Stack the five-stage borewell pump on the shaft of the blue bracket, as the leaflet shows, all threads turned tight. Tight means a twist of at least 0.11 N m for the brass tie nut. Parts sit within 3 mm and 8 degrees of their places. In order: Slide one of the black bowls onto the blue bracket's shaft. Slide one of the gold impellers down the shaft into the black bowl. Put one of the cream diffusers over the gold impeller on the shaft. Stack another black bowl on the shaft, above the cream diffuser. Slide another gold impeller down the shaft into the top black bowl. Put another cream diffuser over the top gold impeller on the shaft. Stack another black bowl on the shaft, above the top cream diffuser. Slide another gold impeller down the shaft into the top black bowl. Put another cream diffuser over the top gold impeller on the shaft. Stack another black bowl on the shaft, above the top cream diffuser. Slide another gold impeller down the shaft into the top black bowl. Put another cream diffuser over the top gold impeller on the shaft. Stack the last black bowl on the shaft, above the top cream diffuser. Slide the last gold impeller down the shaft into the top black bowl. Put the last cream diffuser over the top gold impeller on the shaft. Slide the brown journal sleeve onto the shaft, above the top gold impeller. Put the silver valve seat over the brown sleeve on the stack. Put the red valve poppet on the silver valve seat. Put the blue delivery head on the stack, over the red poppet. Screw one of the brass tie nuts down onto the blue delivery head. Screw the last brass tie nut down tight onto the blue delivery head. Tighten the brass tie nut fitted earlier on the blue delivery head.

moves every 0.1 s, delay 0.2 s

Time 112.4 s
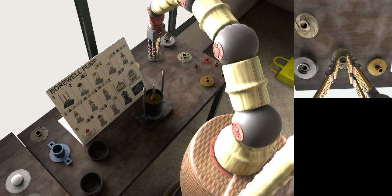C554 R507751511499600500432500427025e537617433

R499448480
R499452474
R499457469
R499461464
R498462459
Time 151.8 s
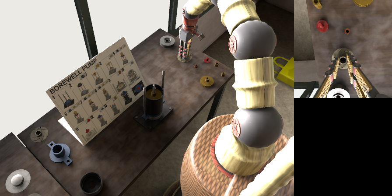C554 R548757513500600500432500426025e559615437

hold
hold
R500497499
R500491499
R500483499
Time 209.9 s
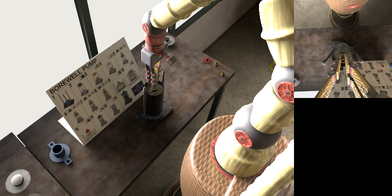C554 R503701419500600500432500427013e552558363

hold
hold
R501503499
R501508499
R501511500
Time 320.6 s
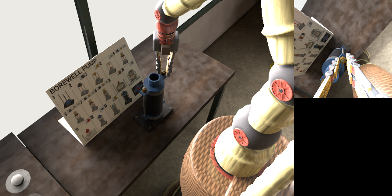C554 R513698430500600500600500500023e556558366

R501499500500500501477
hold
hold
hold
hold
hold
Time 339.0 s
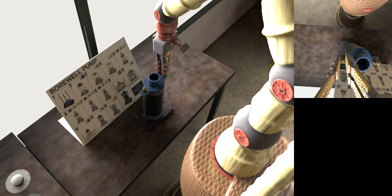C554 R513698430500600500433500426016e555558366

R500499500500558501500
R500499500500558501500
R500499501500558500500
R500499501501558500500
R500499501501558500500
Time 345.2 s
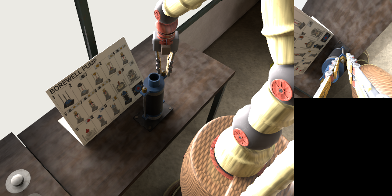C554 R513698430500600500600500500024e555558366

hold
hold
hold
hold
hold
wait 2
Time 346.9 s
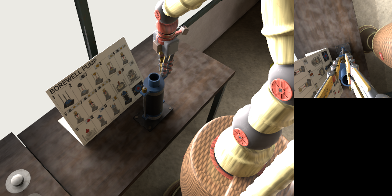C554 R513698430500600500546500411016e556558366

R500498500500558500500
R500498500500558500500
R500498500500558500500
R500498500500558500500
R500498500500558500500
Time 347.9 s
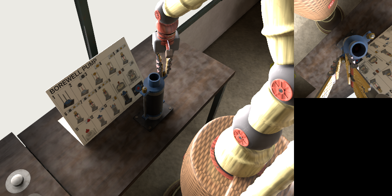C554 R513698430499600499401499487016e555558366

R501498501500558500500
R501498501500558500500
R501498500500558499500
R501498500500558499500
R501498500500559500500
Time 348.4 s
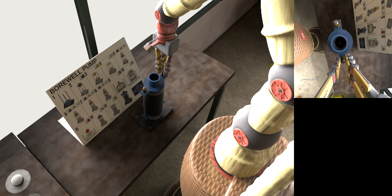C554 R513698430499600499443500582016e556558366

R502498500501559500500
R502498500501558500500
R502498500500546500500
R502498500500526500500
hold
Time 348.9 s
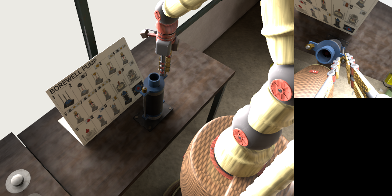C554 R512698430499600500538500593016e556558366

hold
hold
R502498499500500499510
R502498499500500499508
hold
hold
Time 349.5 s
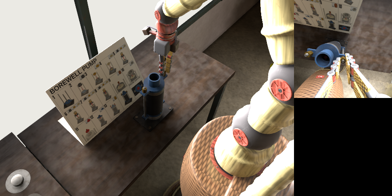C554 R512698430499600500550500587016e556558366

hold
hold
hold
hold
R500499500500490500500
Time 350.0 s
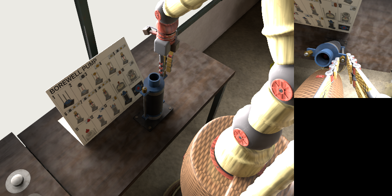C554 R513698430500600500550500587024e556558366

R501498499500471500500
R501498499500456500500
R501498499500451501500
R501499499500450501500
R501499499500450500500
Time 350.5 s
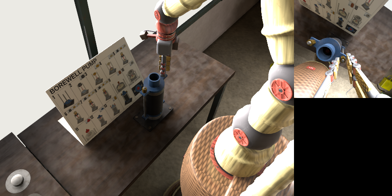C554 R513698430500600500510500600024e555558366

R501499499500450500500
R500498500500450500500
R501498500500450500500
R501498499500450500500
R501499499500450500500
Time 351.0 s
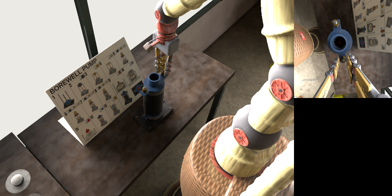C554 R513698431499600500430500572024e556558366

R501499499500450500500
R501499499500460500500
R501499499500479500500
hold
hold
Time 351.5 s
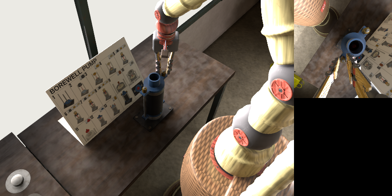C554 R513698430500600500400500502024e555558366

R500498500500500500476
hold
hold
hold
hold
hold
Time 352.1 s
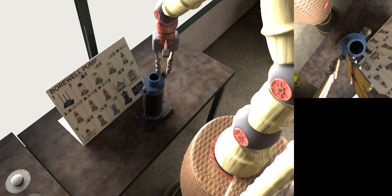C554 R513698431500600500400500500024e555558366

hold
hold
hold
hold
R501499499500503500500
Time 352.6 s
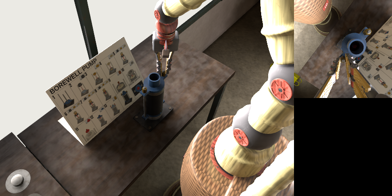C554 R513698431500600500400500500016e555558366

R501499499500517500500
R501498499500533500500
R501498499500542501500
R500498499501542501500
R500498500501528500500
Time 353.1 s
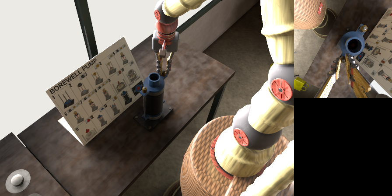C554 R513698430500600499402500521016e555558366

hold
hold
R500498500500501501500
hold
hold
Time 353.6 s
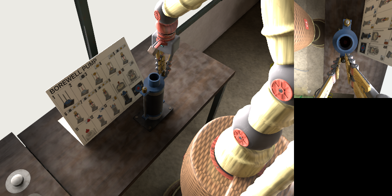C554 R513698430500600500418500557016e555558366

R500498500501500501510
hold
hold
hold
R501499500
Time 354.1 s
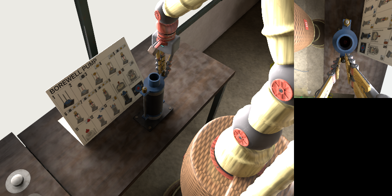C554 R513698430500600500418500558016e555558366

R502499499500500500500
R501495499
R501489499500499500500
R501485499500496500500
R501484499500492500500
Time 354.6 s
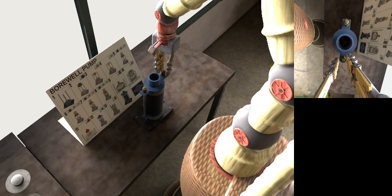C554 R513698430499600500418500558026e556558366

R499483499500488500500
R498482497500484500500
R495484493500482500500
R491488488500480500500
R488492485500480500500
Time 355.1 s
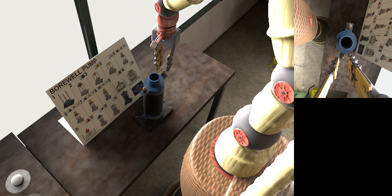C554 R512690430499600500410499544026e558555362

R487496484500480500500
R487498484500481500500
R486499484499481500500
R486499484499481500500
R487499485500480500500
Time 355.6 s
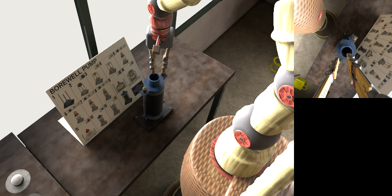C554 R506687423500600500401500511026e559554357

R487499484500480501500
R487498484500481501500
R487499484499481501500
R487499485499481500500
R489502487500482500500
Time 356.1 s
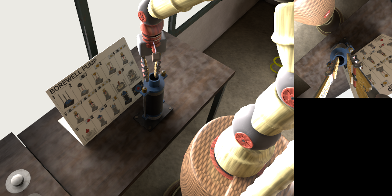C554 R499687415500600500403500477026e558554355

R491504489500484500500
R495507491500487501500
R498508495499490501500
R500508498499492501500
R501506500500495500500
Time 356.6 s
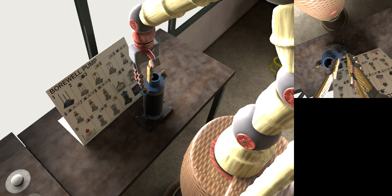C554 R493689409500600500414500450026e556555355

R501504500
hold
hold
hold
hold
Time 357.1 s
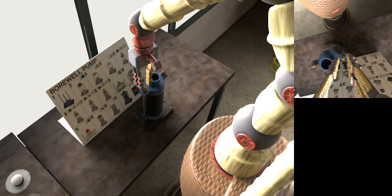C554 R493692408500600500418500443026e554555356

hold
R501499501
hold
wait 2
R502503500
R502508500500501500500
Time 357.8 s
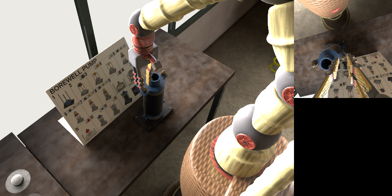C554 R493692409500600500418500443026e554555356

R502514500500502500500
R501515500500503500500
R501512500
R501507499500502501500
R501503500500501501500
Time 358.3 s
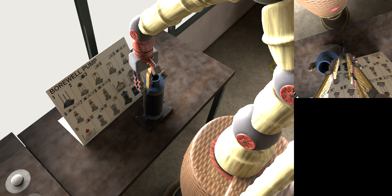C554 R493698409500600500416500446026e551557358

hold
hold
R501498500
hold
R501498499500500500474
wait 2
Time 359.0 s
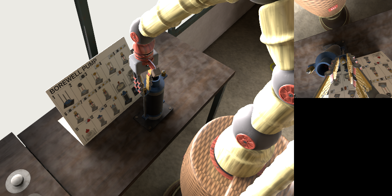C554 R493700409499600500415499447026e550558359

hold
hold
hold
hold
hold
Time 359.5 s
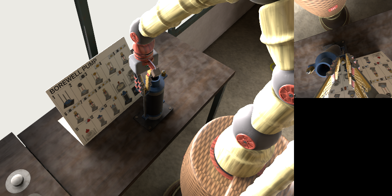C554 R493700409500600500415500447017e550558359

hold
hold
hold
hold
R501499500500508500500
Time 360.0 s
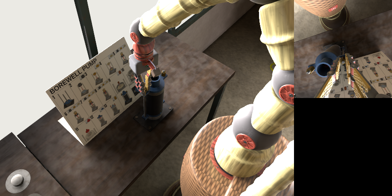C554 R493700409500600500415500447016e550558359

R501499500500522500500
R501499500500533500500
R501499500500537500500
R501499500500537500500
R501499500500534500500
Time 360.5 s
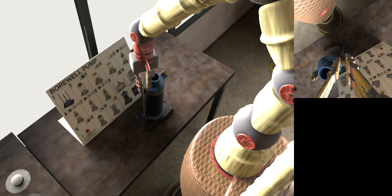C554 R493700409500600500403500475016e550558359

R501499500500531500500
R501499500500529500500
R501499500500526501500
R501498500500523501500
R501498500500517500500
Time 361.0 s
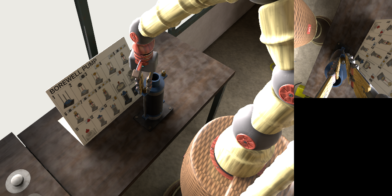C554 R493700409500600500404500528016e550558360

R501498500500510500500
hold
hold
R501498500500518500500
R501498500500535500500
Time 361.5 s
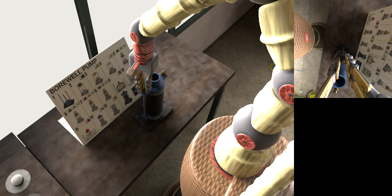C554 R493700409500600500411500546016e550558360

R501498500500545500500
R501498500500542500500
R501498500500528500500
R501498500500513500500
hold
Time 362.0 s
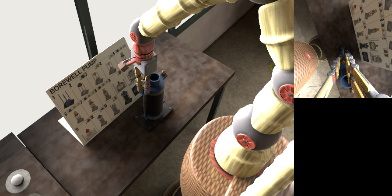C554 R493700409500600500449500586016e550558360

hold
R501498500500501501512
hold
hold
hold
hold
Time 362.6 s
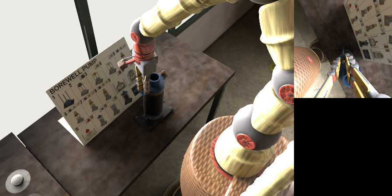C554 R493700409499600499454500589015e550558360

hold
hold
R501494500
R501487500
R501477500
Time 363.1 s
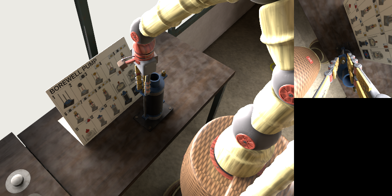C554 R493700409499600499454500589028e551557359

R502469499
R502461500
R501457500
R501459501
R501465500500500499500
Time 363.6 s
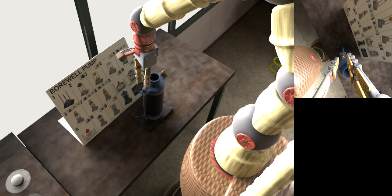C554 R493690409499600500454500589028e556554354

R501471500
R501476500
R501483500
R501489500
R501494500
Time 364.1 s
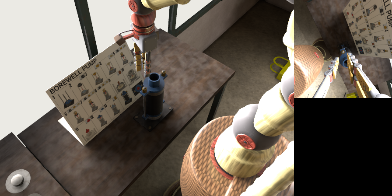C554 R493672409499600500454500589028e563551348

hold
hold
hold
hold
hold
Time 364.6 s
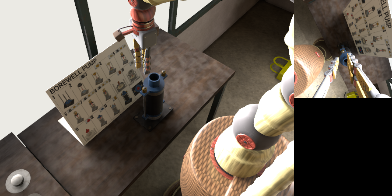C554 R493669409500600500454500589028e564551348

hold
hold
hold
hold
hold
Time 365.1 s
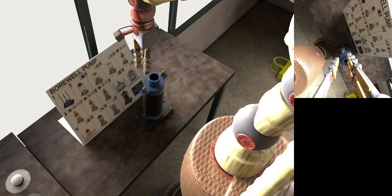C554 R493669409500600500454500589028e564551348

hold
hold
hold
hold
hold
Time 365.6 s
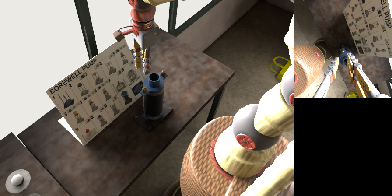C554 R493669409500600500454500589028e564551348

done
